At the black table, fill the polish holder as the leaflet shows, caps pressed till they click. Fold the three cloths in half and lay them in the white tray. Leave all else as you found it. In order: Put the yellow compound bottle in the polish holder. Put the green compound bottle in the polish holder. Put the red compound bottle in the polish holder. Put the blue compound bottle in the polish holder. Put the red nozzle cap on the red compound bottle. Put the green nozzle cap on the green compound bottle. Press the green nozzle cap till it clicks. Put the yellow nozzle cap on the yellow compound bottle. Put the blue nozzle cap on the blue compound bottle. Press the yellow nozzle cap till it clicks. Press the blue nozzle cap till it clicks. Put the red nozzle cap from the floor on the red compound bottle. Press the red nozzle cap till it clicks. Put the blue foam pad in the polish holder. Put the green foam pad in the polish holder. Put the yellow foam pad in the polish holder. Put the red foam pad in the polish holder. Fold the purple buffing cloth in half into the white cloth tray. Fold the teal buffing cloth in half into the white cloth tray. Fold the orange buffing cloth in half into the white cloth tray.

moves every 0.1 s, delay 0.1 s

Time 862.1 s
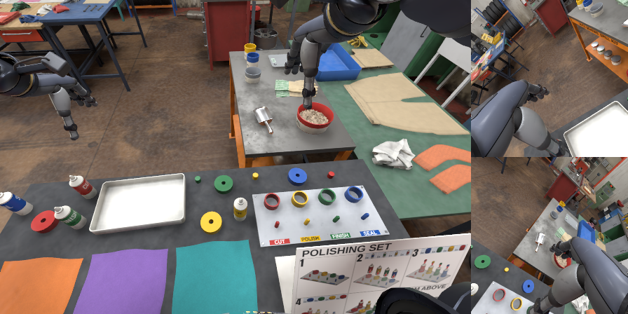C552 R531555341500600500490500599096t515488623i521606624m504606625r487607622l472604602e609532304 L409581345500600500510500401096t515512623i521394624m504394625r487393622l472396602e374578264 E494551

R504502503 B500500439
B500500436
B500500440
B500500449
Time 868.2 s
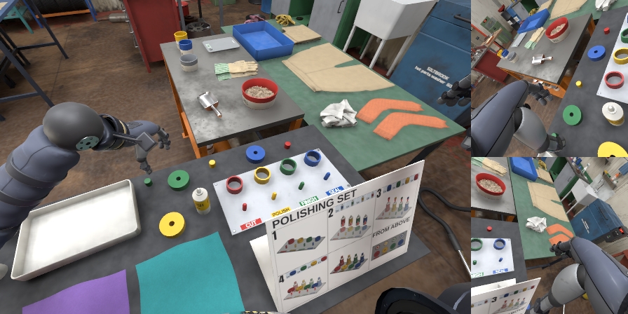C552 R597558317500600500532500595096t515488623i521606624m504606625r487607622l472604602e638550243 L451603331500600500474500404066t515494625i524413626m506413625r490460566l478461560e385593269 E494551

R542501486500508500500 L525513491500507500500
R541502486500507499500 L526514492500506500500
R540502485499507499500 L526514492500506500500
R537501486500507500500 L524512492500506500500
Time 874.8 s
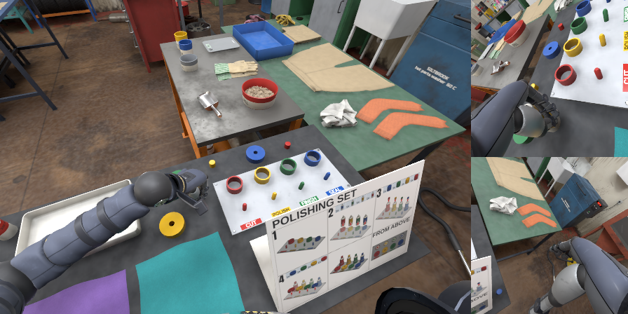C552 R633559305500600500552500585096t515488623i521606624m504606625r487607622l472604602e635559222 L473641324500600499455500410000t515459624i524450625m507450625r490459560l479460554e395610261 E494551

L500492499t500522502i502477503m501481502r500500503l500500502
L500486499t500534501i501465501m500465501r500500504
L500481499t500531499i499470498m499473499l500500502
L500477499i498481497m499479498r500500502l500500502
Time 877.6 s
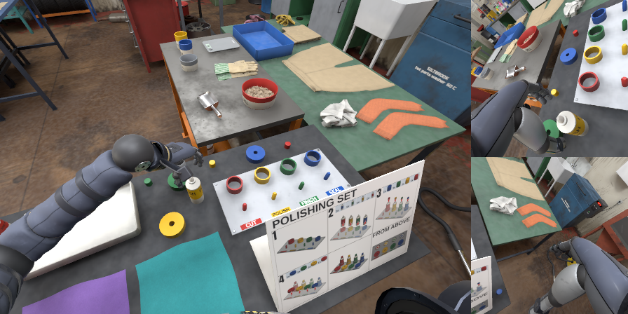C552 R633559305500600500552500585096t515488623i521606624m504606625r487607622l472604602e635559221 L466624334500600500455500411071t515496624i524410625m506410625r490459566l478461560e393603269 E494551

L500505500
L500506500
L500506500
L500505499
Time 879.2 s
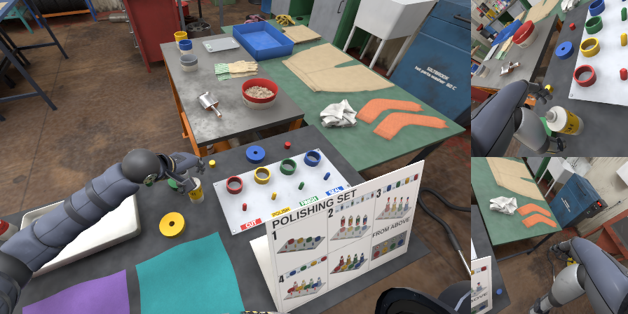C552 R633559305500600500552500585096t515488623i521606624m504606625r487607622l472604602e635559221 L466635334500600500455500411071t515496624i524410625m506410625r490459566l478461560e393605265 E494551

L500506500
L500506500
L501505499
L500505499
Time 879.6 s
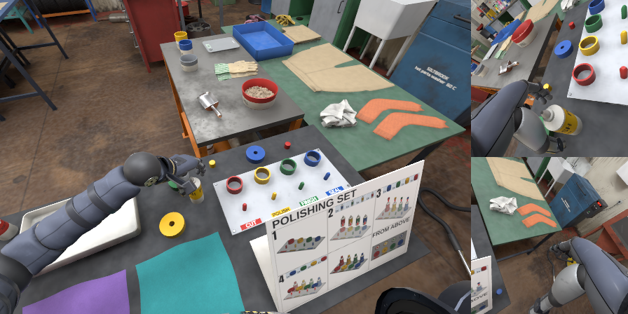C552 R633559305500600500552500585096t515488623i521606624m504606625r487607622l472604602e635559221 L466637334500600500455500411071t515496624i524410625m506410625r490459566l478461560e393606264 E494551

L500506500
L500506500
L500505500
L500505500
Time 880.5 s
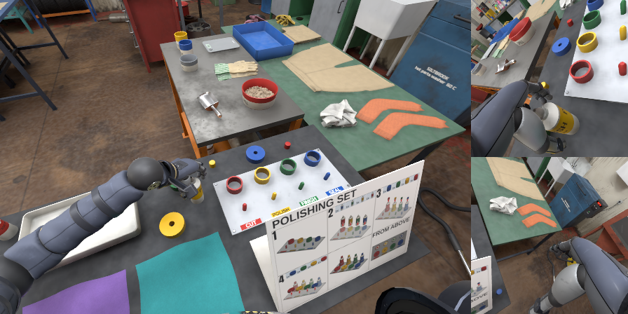C552 R633559305500600500552500585096t515488623i521606624m504606625r487607622l472604602e635559221 L466641334500600500455500411071t515496624i524410625m506410625r490459566l478461560e393607263 E494551

Li500506500m500505500
Lt500495500i500506500m500505500
Lt500496500i500505500m500505500
Lt500496500i500505500m500505500
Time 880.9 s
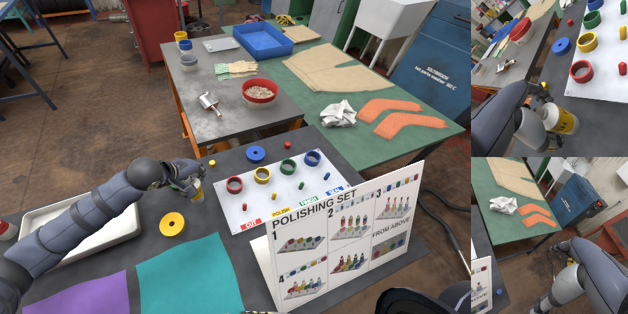C552 R633559305500600500552500585096t515488623i521606624m504606625r487607622l472604602e635559221 L466641334500600500455500411057t515489624i524418625m506417625r490459566l478461560e393607263 E494551

Lt500496500i500505500m500505500
Lt500496500i500505500m500505500
Lt500496500i500505500m500505500
Lt500496500i500505500m500505500
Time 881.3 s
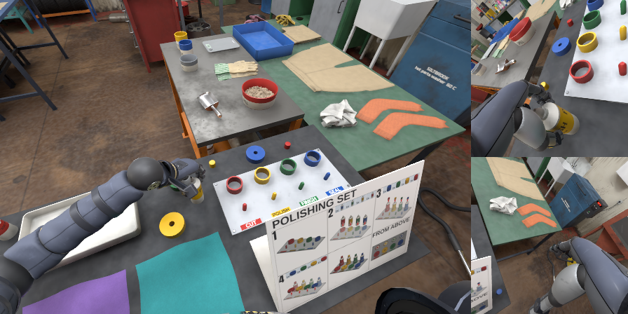C552 R633559305500600500552500585096t515488623i521606624m504606625r487607622l472604602e635559221 L466641334500600500455500411045t515484624i524424625m506423625r490459566l478461560e393607263 E494551

Lt500501500i500505500m500505500
Li500499500m500505500
Lt500493499i499502499m500502499
Lt501483498i499505499m500504498r500500497l501500498
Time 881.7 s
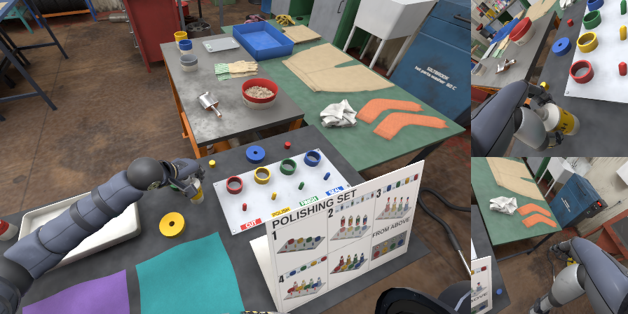C552 R633559305500600500552500585096t515488623i521606624m504606625r487607622l472604602e635559221 L466641334500600500455500411042t515485624i524427625m506429626r490459566l478461560e393607263 E494551

Lt502475495i499510498m500508497
Lt501478495i499510498r500500497l501500497
Lt501479495i499512498m500511497r500500497l501500497
hold
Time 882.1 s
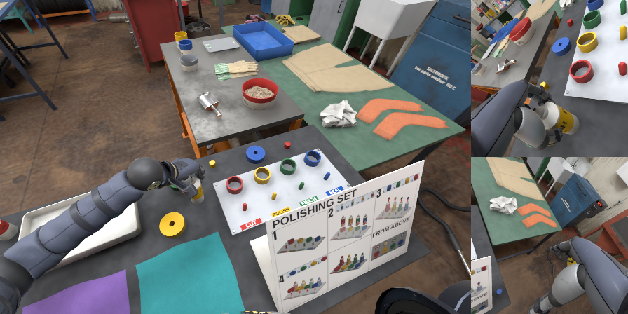C552 R633559305500600500552500585096t515488623i521606624m504606625r487607622l472604602e635559221 L466641334500600500455500411038t515480624i524427625m506428625r490459563l479461557e393607263 E494551

Lr500500497l500500498
Lr500500497l500500498
hold
Lr500499497l500499498
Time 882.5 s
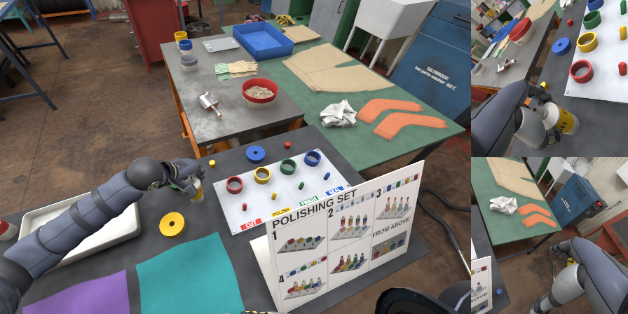C552 R633559305500600500552500585096t515488623i521606624m504606625r487607622l472604602e635559221 L466641334501600500455500411038t515481624i524428625m507428625r491460559l479461554e393607263 E494551

hold
hold
L500495500r499499499l500499499
L500488500
L500480500
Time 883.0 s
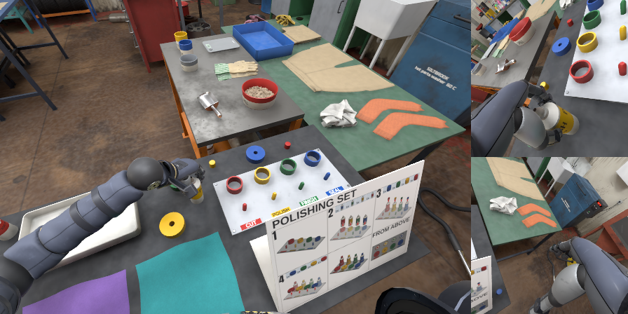C552 R633559305500600500552500585096t515488623i521606624m504606625r487607622l472604602e635559221 L466640334500600500455500411038t515481624i524428625m507428625r490459557l479460552e393607263 E494551

L501474500
L503470501500500501500
L507469502t503479496r500499499l500499499
L514474505499501500500
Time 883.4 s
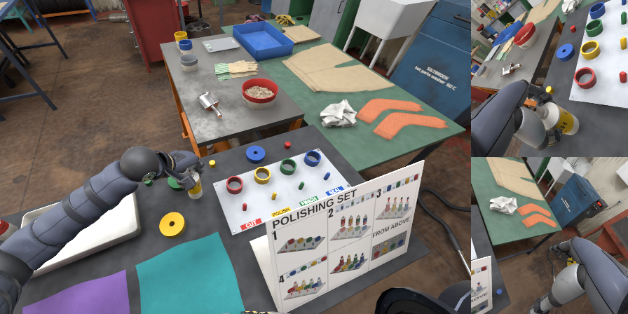C552 R633559305500600500552500585096t515488623i521606624m504606625r487607622l472604602e635559221 L467630334500600500455500411038t515481624i524428625m507428625r490458556l478459551e393604267 E494551

L523481508499502500500
L528490510500503500500
L530496510500503500500
L531499510500503500500
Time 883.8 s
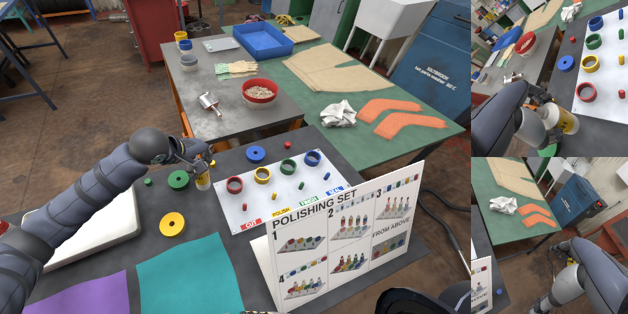C552 R633559305500600500552500585096t515488623i521606624m504606625r487607622l472604602e635559221 L476622337500600500453499412038t516481624i524428625m507428625r490457556l478458551e400603276 E494551

L531499510500504500500
L531499510501504500500
L531500510501503500500
L531500510500503500500
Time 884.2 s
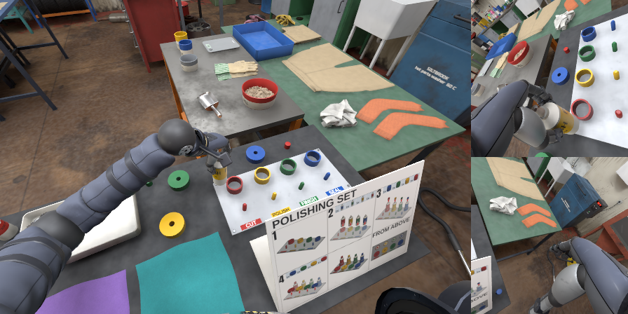C552 R633559305500600500552500585096t515488623i521606624m504606625r487607622l472604602e635559221 L489622342499600499448499415038t516481624i524428625m507428625r490457556l478458551e412604284 E494551

L531499510500503499500
L530499510500503499500
L530499510500503500500
L530499510501503500500
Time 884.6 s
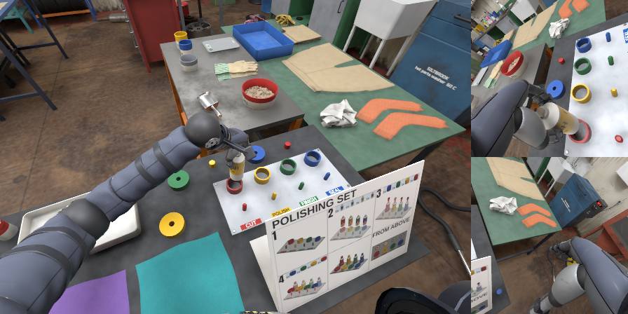C552 R633560305500600500552500585096t515488623i521606624m504606625r487607622l472604602e635559221 L502622346500600499444499417038t516481624i524428625m507428625r490457556l478458551e423603290 E494551

L531499510501504500500t501478495
L531501510500504500500
L529502510500503500500
L523508508501502499500
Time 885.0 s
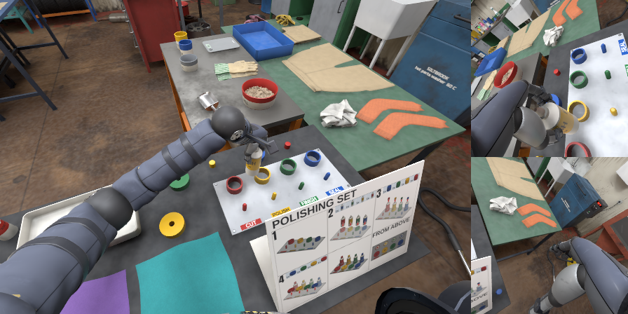C552 R633559305500600500552500585096t515488623i521606624m504606625r487607622l472604602e635559221 L516622351499600499440499420038t516481624i524428625m507428625r490457556l478458551e435600295 E494551

L516513505501501499500
L508515502
L502512500
L500507499
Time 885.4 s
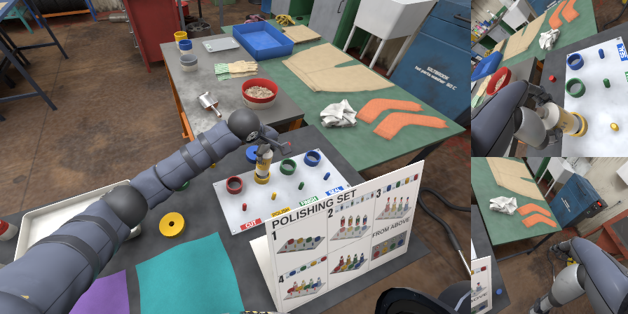C552 R633560305500600500552500585096t515488623i521606624m504606625r487607622l472604602e635559221 L523627354500600500438499421038t516481624i524428625m507428625r490457556l478458551e441600296 E494551

hold
L500499500
hold
hold
hold
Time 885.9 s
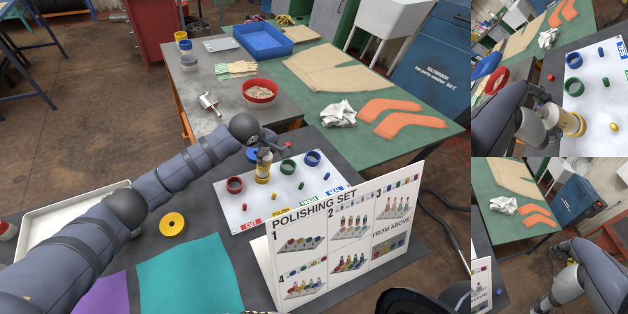C552 R633559305500600500552500585096t515488623i521606624m504606625r487607622l472604602e635559221 L524629354500600500438500421038t516481624i524428625m507428625r490457556l478458551e441601295 E494551

hold
L499498500
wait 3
L500501499
L501502498
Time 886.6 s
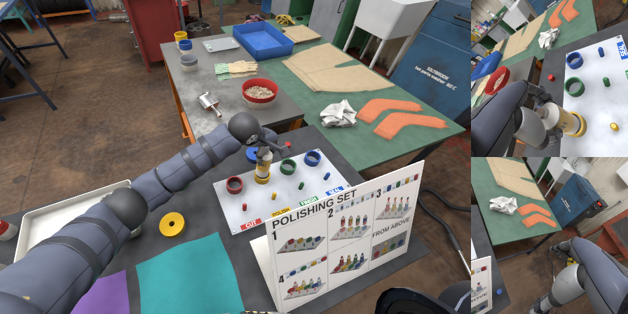C552 R633560305500600500552500585096t515488623i521606624m504606625r487607622l472604602e635559221 L523629354500600500438500421038t516481624i524428625m507428625r490457556l478458551e441601295 E494551

L502504498500501499500e498500500
L501504499
L499505500
L500505500
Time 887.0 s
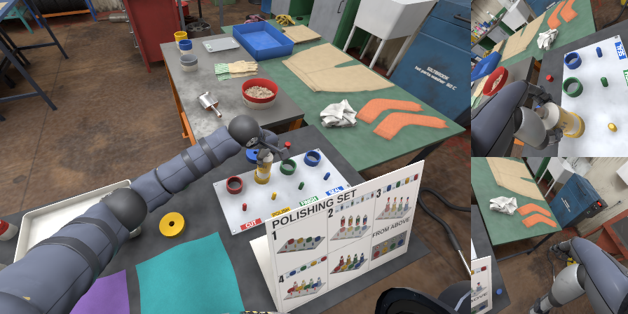C552 R633560305500600500552500585096t515488623i521606624m504606625r487607622l472604602e635559221 L524631353501600500438500422038t516481624i524428625m507428625r490457556l478458551e441601295 E494551

L500505500
L500505499
L500505499
L500505500
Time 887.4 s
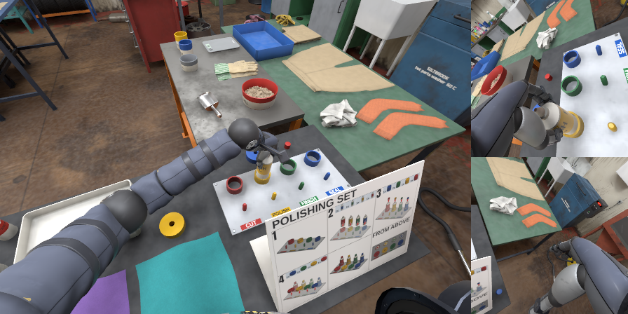C552 R633559305500600500552500585096t515488623i521606624m504606625r487607622l472604602e635559221 L524633353501600500438500422038t516481624i524428625m507428625r490457556l478458551e441602294 E494551

L500505500
L500505499
L500505499
L499505500
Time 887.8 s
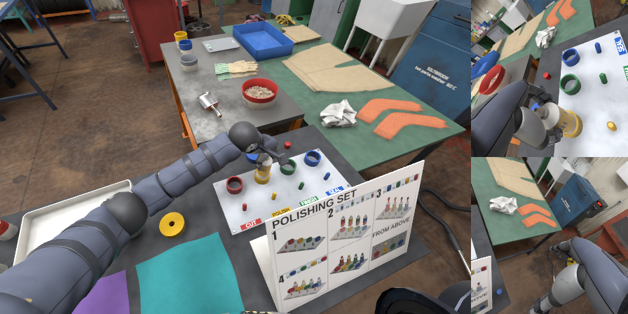C552 R633559305500600500552500585096t515488623i521606624m504606625r487607622l472604602e635559221 L524636353501600500438500422038t516481624i524428625m507428625r490457556l478458551e441603294 E494551

L499505500
L500505499
L500503499
hold
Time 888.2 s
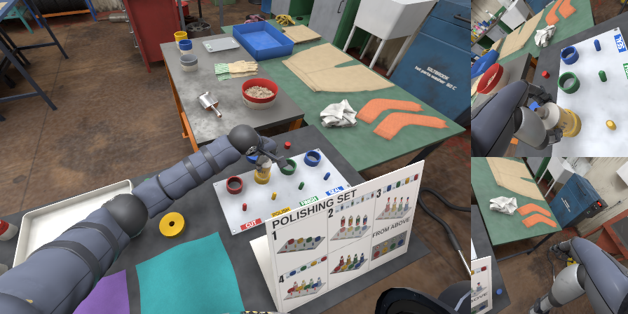C552 R633559305500600500552500585096t515488623i521606624m504606625r487607622l472604602e635559221 L524638353501600500438500422038t515481624i524428625m507428625r490457556l478458551e441604293 E494551

hold
L500502500t502480496i499510498m499509498
Lt501491499i499505499m500504499
Lt500501500i500499500m501500500
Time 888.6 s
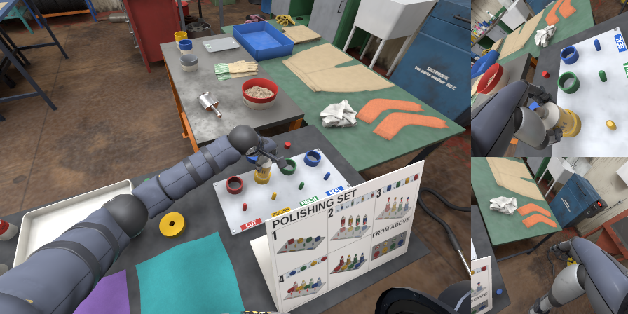C552 R633559305500600500552500585096t515488623i521606624m504606625r487607622l472604602e635559221 L524638353501600500438501422038t515481624i524428625m506428625r490457556l478458551e441604293 E494551

Lt500502500i500498500m500498500
Lt500502500i500497500m500497500
Lt500503500i500496500m500496500
Lt500508500i500491500m500490500r500501502l500501501
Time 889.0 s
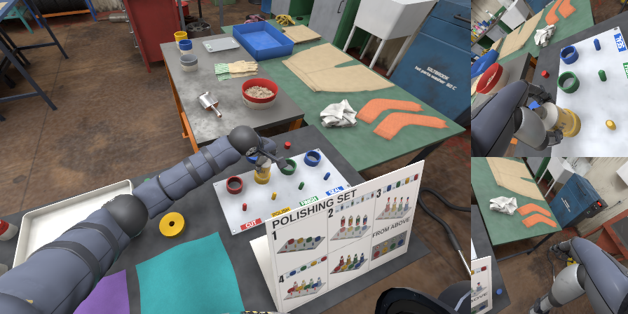C552 R633560305500600500552500585096t515488623i521606624m504606625r487607622l472604602e635559221 L524639353501600500438500422044t515484625i524425625m507425625r490457556l478458551e441604293 E494551

Lt500511500i500487500m500486500r500502506l501502505
Lm500490500r500501504l500501504
Lr500502504l501502504
Lr500501505l501502503
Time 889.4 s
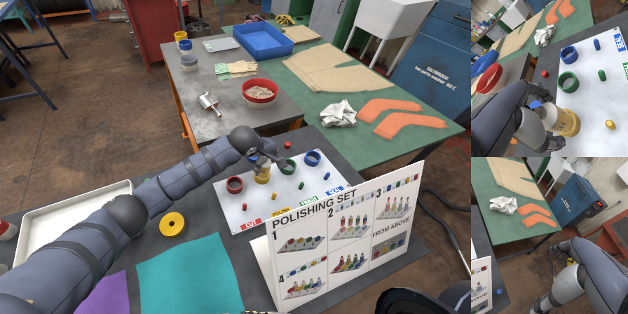C552 R633559305500600500552500585096t515488623i521606624m504606625r487607622l472604602e635559221 L524639353501600500438500422067t515494625i524412625m507412626r490459560l478460555e441604293 E494551

Ll501501503
Lr500499503
Lr500500502l500500502
hold
Lr500500501l500500501
hold
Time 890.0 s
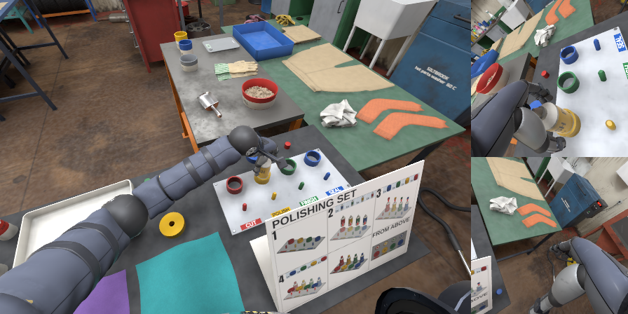C552 R633559305500600500552500585096t515488623i521606624m504606625r487607622l472604602e635559221 L524639353501600500438500422069t515495625i524411625m507412626r490460566l478462559e441604293 E494551

hold
L500493500
L500485500
L500474500
L499466499
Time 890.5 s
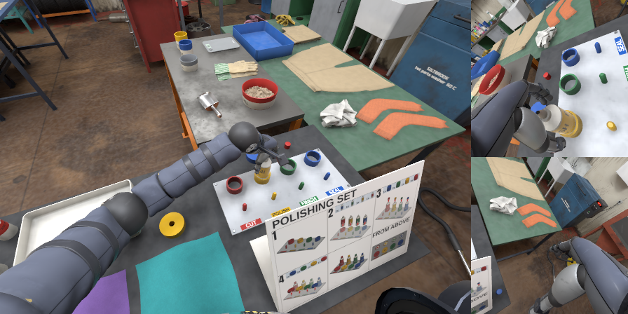C552 R633559305500600500552500585096t515488623i521606624m504606625r487607622l472604602e635559221 L524634353501600500438500422069t515495625i524411625m507412626r490460566l478461559e441603294 E494551

L499457499
L498453500500499500500
L490455497500498500500
L478461492500496500500
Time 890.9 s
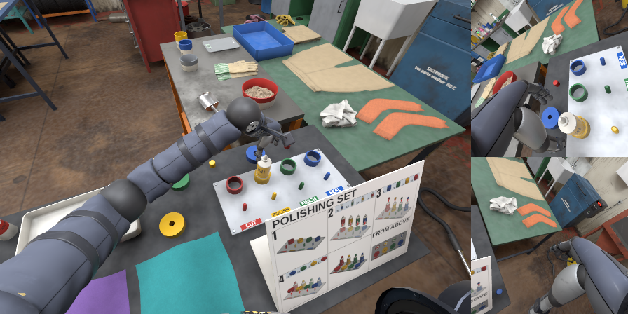C552 R633559305500600500552500585096t515488623i521606624m504606625r487607622l472604602e635559221 L523616353501600500438501421069t515495625i524411625m507412626r490460566l478461559e441597298 E494551

L465473489499494500500e473494501
L455486486499492500500
L451494484499492501500
L452498484500492501500
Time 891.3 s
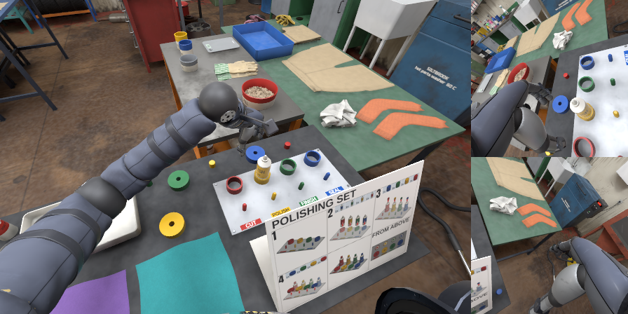C552 R633560305500600500552500585096t515488623i521606624m504606625r487607622l472604602e635559221 L508606348501600500446501416069t515495625i524411625m507412626r490460566l478461559e431595298 E494551

L453499485500492500500
L452499485499492500500
L452498484499492501500
L452498484499491501500
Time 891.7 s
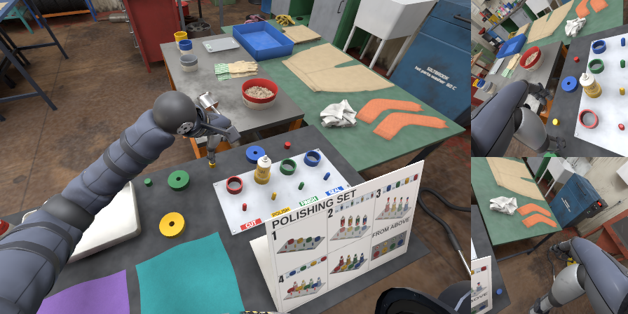C552 R633560305500600500552500585096t515488623i521606624m504606625r487607622l472604602e635559221 L487605341501600500457501410069t515495625i524411625m507412626r490460566l478461559e415598291 E494551

L452498484499491501500
L452499484500492500500
L452498485500492500500
L452498484499492501500
